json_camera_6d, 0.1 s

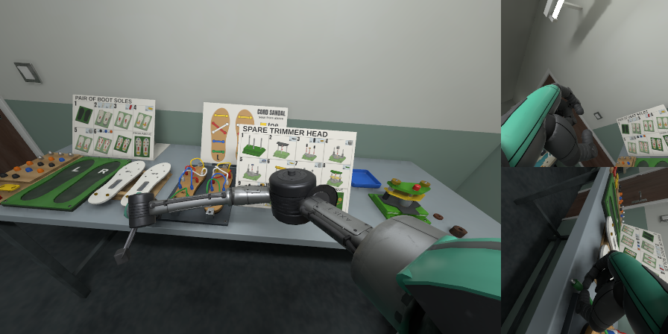R -324 161 560, 10 36 93, -97 -17 17, 0, tips 17 38 106, 19 52 108, 7 45 63, -10 43 56, -22 42 51. L -391 -226 74, -37 15 92, 25 97 -6, 15, tips 17 -26 106, 17 -68 108, 7 -43 74, -10 -40 66, -21 -39 59. Base. Head -27 28. Camera 472, 5 -83 -55
{"right": {"position": [-0.324, 0.161, 0.560], "rotation": [-0.216, 0.916, -0.338, -0.972, -0.168, 0.167], "gripper": 0.000, "thumb": [0.017, 0.038, 0.106], "index": [0.019, 0.052, 0.108], "middle": [0.007, 0.045, 0.063], "ring": [-0.010, 0.043, 0.056], "little": [-0.022, 0.042, 0.051]}, "left": {"position": [-0.391, -0.226, 0.074], "rotation": [0.896, -0.207, 0.393, 0.249, 0.967, -0.059], "gripper": 0.015, "thumb": [0.017, -0.026, 0.106], "index": [0.017, -0.068, 0.108], "middle": [0.007, -0.043, 0.074], "ring": [-0.010, -0.040, 0.066], "little": [-0.021, -0.039, 0.059]}, "base": [0.000, 0.000, 0.000], "head": [-0.463, 0.482]}

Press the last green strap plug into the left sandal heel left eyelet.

{"right": {"position": [-0.325, 0.162, 0.562], "rotation": [-0.215, 0.916, -0.340, -0.971, -0.165, 0.171], "gripper": 0.000, "thumb": [0.020, 0.056, 0.095], "index": [0.023, 0.035, 0.095], "middle": [0.007, 0.045, 0.063], "ring": [-0.011, 0.042, 0.056], "little": [-0.021, 0.041, 0.051]}, "left": {"position": [-0.393, -0.227, 0.076], "rotation": [0.896, -0.207, 0.393, 0.249, 0.967, -0.060], "gripper": 0.015, "thumb": [0.017, -0.026, 0.107], "index": [0.017, -0.068, 0.108], "middle": [0.007, -0.043, 0.074], "ring": [-0.010, -0.040, 0.066], "little": [-0.021, -0.039, 0.059]}, "base": [0.000, 0.000, 0.000], "head": [-0.462, 0.482]}
